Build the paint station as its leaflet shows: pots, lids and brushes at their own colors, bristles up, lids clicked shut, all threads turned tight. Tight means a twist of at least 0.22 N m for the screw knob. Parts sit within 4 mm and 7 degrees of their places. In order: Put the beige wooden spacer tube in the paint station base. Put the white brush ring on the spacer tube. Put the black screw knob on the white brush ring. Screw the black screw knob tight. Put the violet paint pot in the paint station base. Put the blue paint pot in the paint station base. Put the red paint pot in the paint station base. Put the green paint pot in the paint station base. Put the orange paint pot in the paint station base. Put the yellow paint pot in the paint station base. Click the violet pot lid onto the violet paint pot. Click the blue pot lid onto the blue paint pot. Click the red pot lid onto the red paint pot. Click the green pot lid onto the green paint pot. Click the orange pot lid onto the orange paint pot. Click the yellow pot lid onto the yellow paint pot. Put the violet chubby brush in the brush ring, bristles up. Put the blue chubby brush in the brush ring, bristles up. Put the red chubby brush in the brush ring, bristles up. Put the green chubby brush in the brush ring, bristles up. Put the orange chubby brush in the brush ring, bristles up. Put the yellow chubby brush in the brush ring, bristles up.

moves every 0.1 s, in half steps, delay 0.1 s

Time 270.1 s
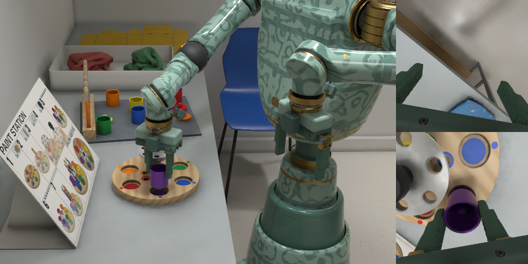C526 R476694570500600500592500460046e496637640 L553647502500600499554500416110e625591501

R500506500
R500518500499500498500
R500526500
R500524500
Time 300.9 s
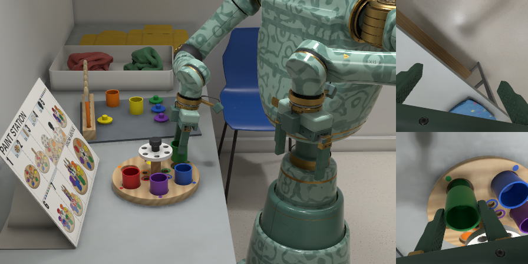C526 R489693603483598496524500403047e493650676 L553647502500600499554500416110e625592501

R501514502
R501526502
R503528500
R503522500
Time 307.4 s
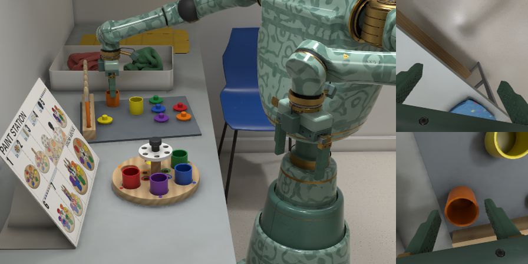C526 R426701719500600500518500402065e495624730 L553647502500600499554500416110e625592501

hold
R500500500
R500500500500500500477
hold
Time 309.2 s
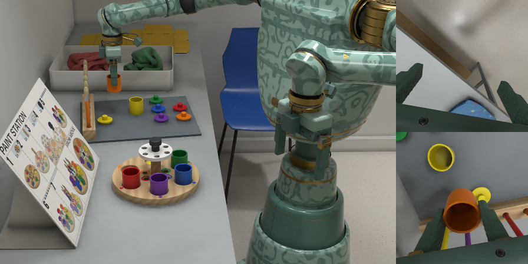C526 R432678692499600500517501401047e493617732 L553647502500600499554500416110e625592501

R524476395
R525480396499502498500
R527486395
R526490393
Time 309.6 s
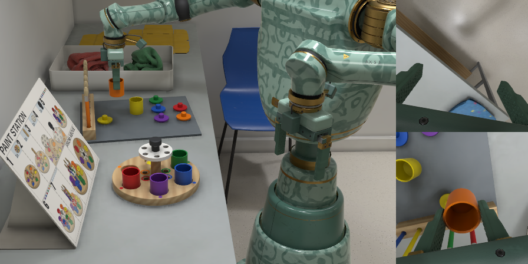C526 R437673670499600500516500401047e488622723 L553647502500600499554500416110e625592501

R526496393500500500500e474528429
R526498393e476528425
R526502393500502500500
R526504393
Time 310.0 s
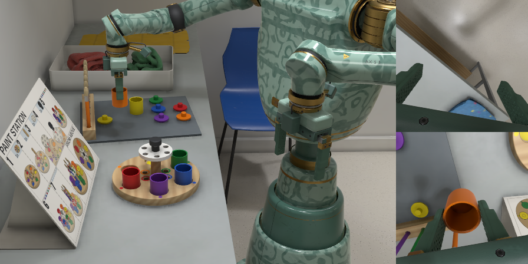C526 R442673647500600500516500401047e482627709 L553647502500600499554500416110e625592501

R526506393
R527508395
R525510396e498518410
R525512396498502501500
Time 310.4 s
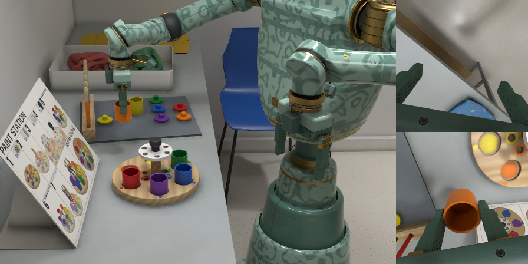C526 R448674625500600501515501401047e478629691 L553647502500600499554500416110e625592501

R527518395
R525526399497502500500
R520546416
R516566436
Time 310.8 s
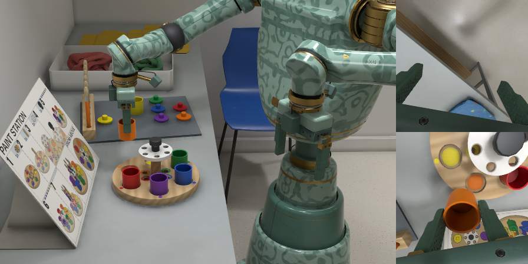C526 R452679603500600500514500401047e480632672 L553647502500600499554500416110e625592501

R508574465
R503566490
R500542503
hold
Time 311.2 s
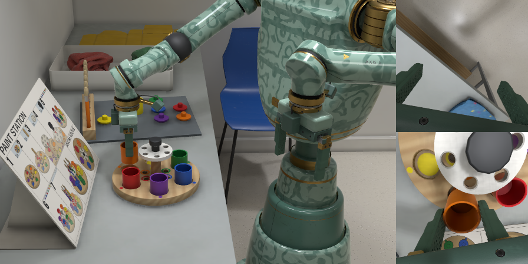C526 R454693597500600500514500401047e485637662 L553647502500600499554500416110e625592501

R500502503
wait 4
R501498502
hold
hold
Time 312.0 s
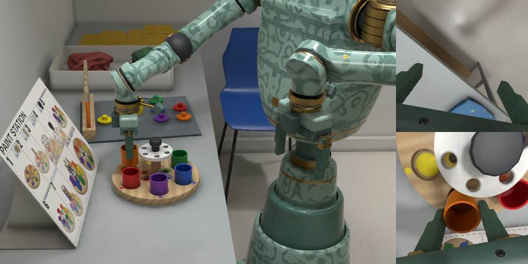C526 R454694597499600499514500401047e485638663 L553647502500600499554500416110e625592501

hold
R498514501501500502500
R497526502
R497528502
R500522503
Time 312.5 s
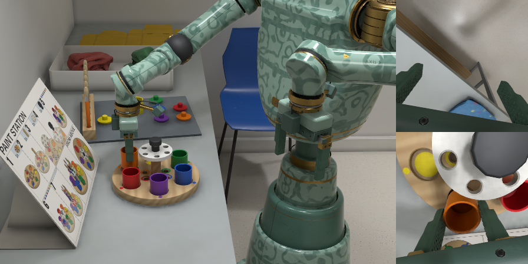C526 R454697597499600500514500401047e486638662 L553647502500600499554500416110e625592501

R500520503
R500516500
R500510500
hold
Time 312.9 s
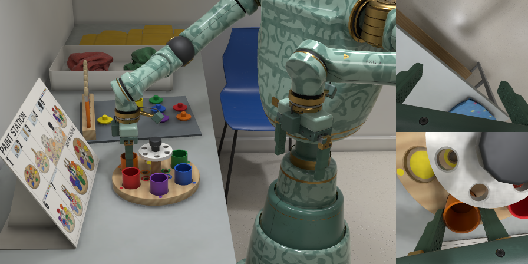C526 R453701598499600500514500401047e487640662 L553647502500600499554500416110e625592501

hold
R501500502500500500512
hold
hold
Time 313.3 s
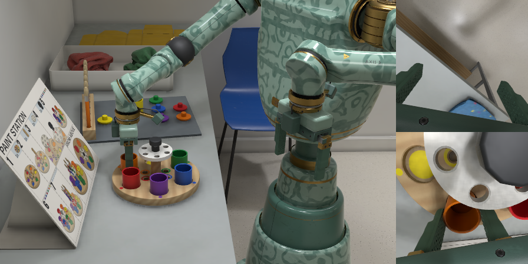C526 R453702598499600500514500401058e487640662 L553647502500600499554500416110e625592501

hold
hold
R500500500
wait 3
R500470500
R500440503
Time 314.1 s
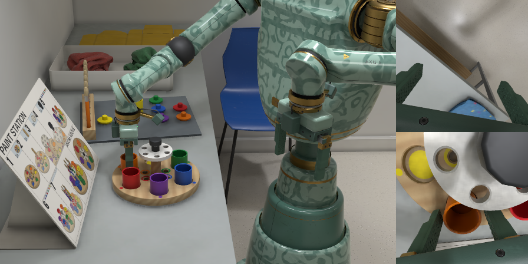C526 R454702598499600500514500401059e487640662 L553647502500600499554500416110e625592501

R500416516
R498412537500500500503
R496430567500496500500
R495456593502492499500
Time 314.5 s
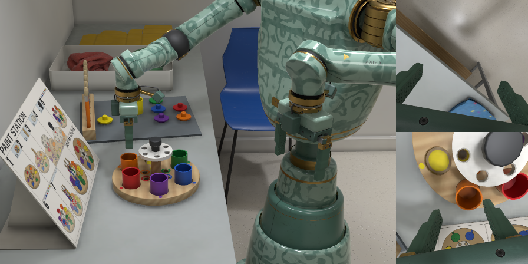C526 R453685602498600499514500401062e483636667 L553647502500600500554500416110e625592501

R494478609502490499500
R495488613502490499500
R495494613502492499500e509496602
R495498613502492499504
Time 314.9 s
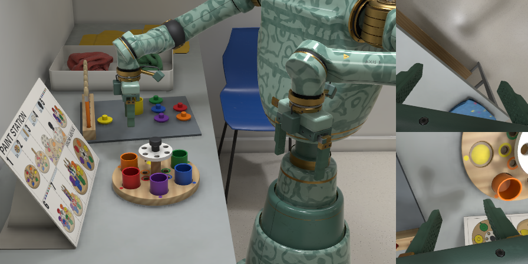C526 R452680624498600499521500402062e481634688 L553647502500600500554500416110e625592501

R496500615502492499500
R495500613502492499500
R495500613502490499500
R495498613502490499500
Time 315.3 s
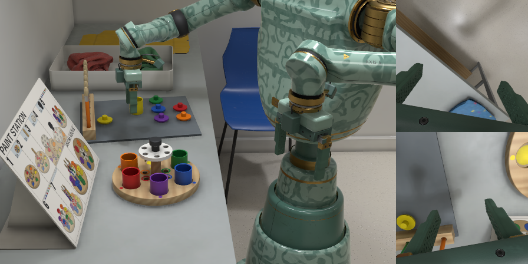C526 R451680647498600499527500404066e485631709 L553647502500600500554500416110e625592501

R495498613502492499500
R495498611502492499500e536452581
R495500611502492499500e538444577
R495500611500492500500e537434570
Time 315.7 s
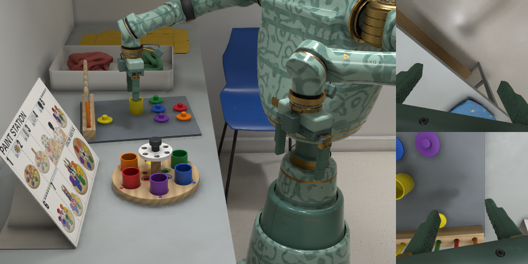C526 R450680671499600500533500406066e492622727 L553647502500600500554500416110e625592501

R497502612500490500500e531416562
R497506609502490499500
R495522603502492499500
R493536592500494500500
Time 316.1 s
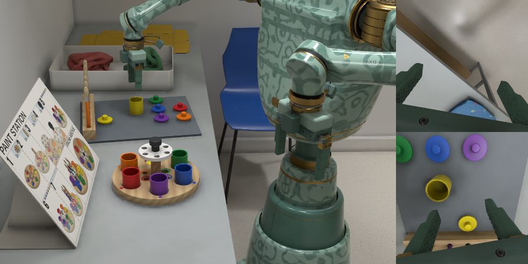C526 R449681694499600500539500408066e498606741 L553647502500600499554500416110e625592501

R496552557
R499558521
R502542503
hold
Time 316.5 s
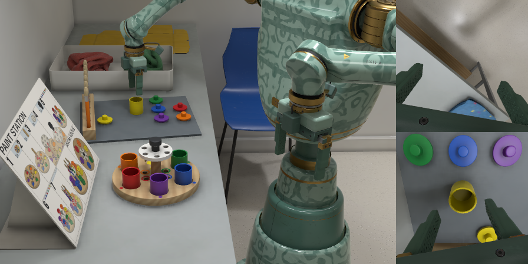C526 R449692704500600500541500409066e500602742 L553647502500600499554500416110e625592501

hold
hold
hold
hold
R500520497
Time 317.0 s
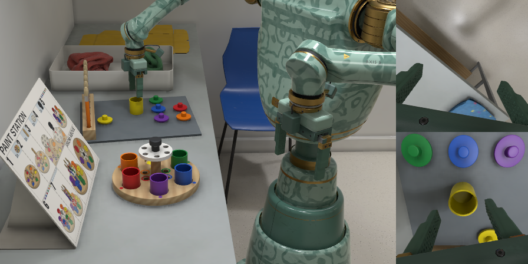C526 R449693704499600500541500409066e500603742 L553647502500600499554500416110e625592501

R500540497
R502550499
R500546500
R500528500
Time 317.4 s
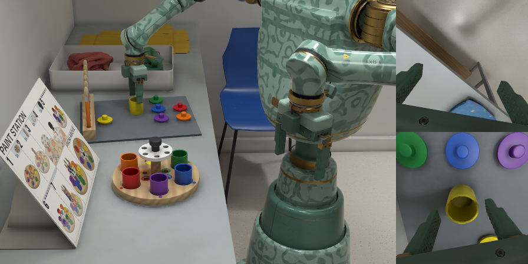C526 R449699703500600500541500409066e501610741 L553647502500600499554500416110e625592501

hold
R500500500
R501500502500500500475
hold
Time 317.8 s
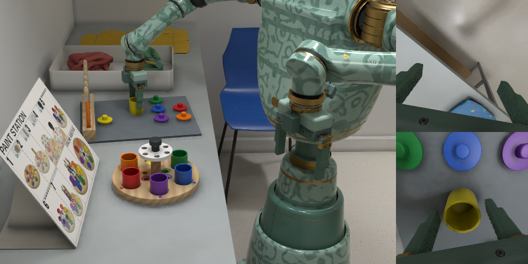C526 R449703703500600500541500409066e501614740 L553647502500600499554500416110e625592501

hold
hold
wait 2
R500470500
R500438497
